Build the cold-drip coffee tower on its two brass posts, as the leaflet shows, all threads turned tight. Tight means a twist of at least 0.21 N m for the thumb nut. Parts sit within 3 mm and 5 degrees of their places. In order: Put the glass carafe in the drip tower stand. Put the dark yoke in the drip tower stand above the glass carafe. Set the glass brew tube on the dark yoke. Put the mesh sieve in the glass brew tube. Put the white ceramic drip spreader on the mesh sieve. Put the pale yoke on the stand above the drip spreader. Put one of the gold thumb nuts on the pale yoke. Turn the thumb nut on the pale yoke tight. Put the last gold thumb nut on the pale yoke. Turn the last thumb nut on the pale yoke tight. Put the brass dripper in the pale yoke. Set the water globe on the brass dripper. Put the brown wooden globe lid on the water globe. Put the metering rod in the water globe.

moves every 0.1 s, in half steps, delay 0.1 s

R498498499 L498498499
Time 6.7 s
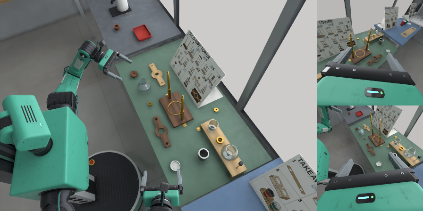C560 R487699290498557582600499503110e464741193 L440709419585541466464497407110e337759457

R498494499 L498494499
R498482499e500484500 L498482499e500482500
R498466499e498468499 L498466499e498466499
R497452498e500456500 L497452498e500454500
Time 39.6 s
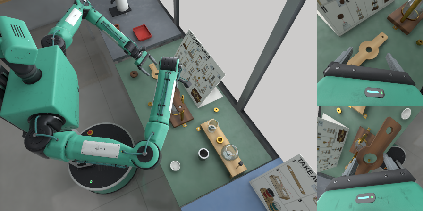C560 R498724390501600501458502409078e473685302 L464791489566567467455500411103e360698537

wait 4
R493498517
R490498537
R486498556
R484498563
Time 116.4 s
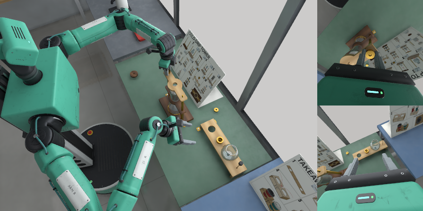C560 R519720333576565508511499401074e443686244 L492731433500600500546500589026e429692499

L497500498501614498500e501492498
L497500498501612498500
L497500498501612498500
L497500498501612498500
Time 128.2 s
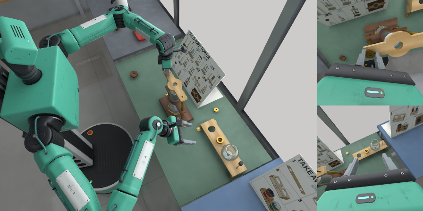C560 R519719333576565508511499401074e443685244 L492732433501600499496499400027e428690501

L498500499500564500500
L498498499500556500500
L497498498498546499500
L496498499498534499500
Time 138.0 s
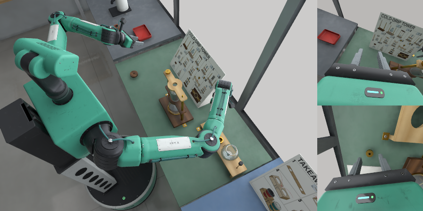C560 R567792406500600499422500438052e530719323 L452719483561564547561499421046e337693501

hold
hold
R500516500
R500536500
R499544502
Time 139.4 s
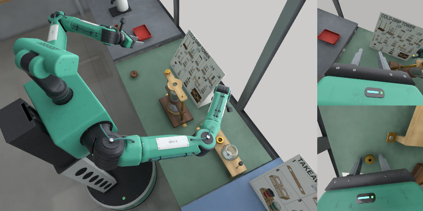C560 R567804406499600500422499438052e527724326 L452719483561564547561499421046e337693501

hold
hold
hold
hold
R500490497
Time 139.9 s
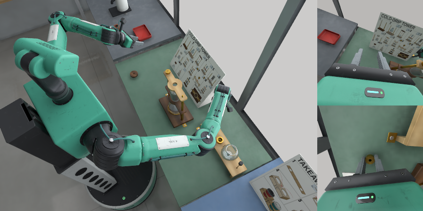C560 R567804406499600500422499438027e527724327 L452719483561564547561499421046e337693501

R500478497
R500466497
R497460498
R498458499
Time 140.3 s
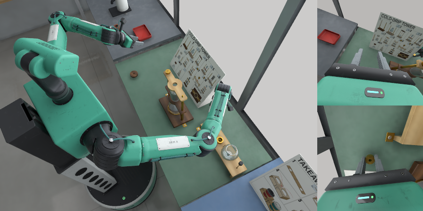C560 R567800406499600500422499438027e528723325 L452719483561564547561499421046e337693501

R498460499
R500470497
hold
R498496499
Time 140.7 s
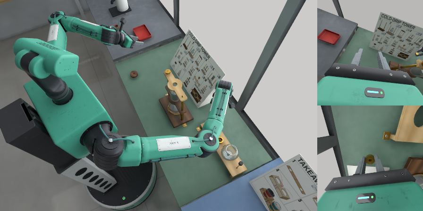C560 R567793406499600500422499438027e530720323 L452719483561564547561499421046e337693501

hold
hold
R494480488500492500500e507486490
R492462477500484500500
R488440466500478500500
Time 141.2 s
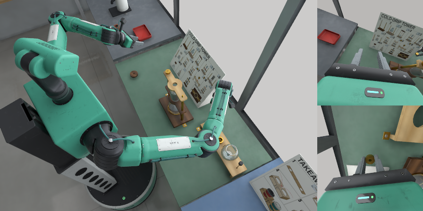C560 R566792406499600499423499436027e530719322 L452719483561564547561499421046e337693501

R484428458500472500500
R483414453500468500500
R481408449499464502500
R479406447499462502500
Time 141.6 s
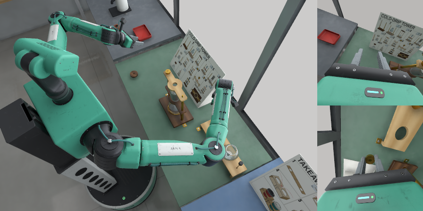C560 R564778398500600500437500422027e534712311 L452719483561564547561499421046e337693501

R480408446499462502500
R480406446499464502500e506456445
R480404446499464502500e505450449
R479404447500462500500
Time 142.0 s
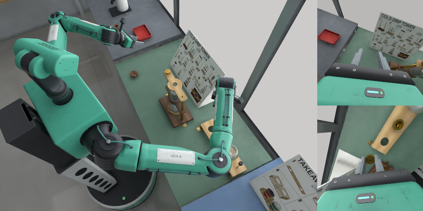C560 R559758387500600499460499408027e536704298 L452719483561564547561499421046e337693501

R478408452500462500500
R474416458499462502500
R471426466499462502500
R467438478499462502500
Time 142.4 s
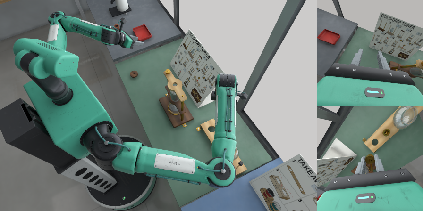C560 R555739377500600499487499401027e536695288 L452719482561564547561499421046e337693501

R462448487499462502500
R456458495500462500500
R454466501500462500500
R452472507500462500500
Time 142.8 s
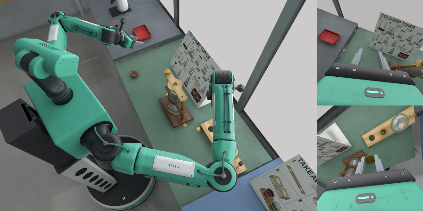C560 R547728374500600499515499401027e535692285 L452719483561564547561499421046e337693501

R450478513499464502500
R447482518499464502500
R445486521500462500500
R442490524500462500500e506494529
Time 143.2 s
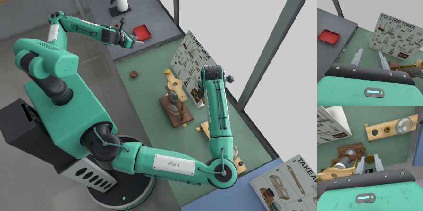C560 R537724377500600499541499409027e536690288 L452719483561564547562499421046e337693501

R443492527502462501500e505490534
R443494527502462501500e505478534
R443494527500464500500e505474534
R444494526500464500500
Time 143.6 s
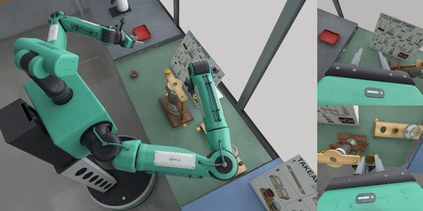C560 R525722383500600499565500424027e537687294 L452719483561564547562499421046e337693501

R447494525500466500500
R456500520499472502500
R467504515499476502500
R478512509502486501500
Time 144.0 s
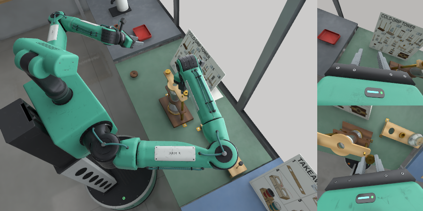C560 R514722389500600499582499442027e538686302 L452719483561564547562499421046e337693501

R488518503502494501500
R496518499
R500516497
R500508497
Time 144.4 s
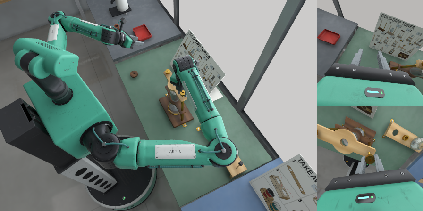C560 R511725390499600499586500448027e538688304 L452719483561564547561499421046e337693501

hold
R498498499
hold
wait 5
R499504502
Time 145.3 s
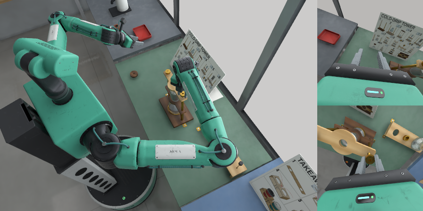C560 R511727390499600499585500448027e538688304 L452719483561564547562499421046e337693501

R499508504500498497500
R498514503
R499516502
R498516499
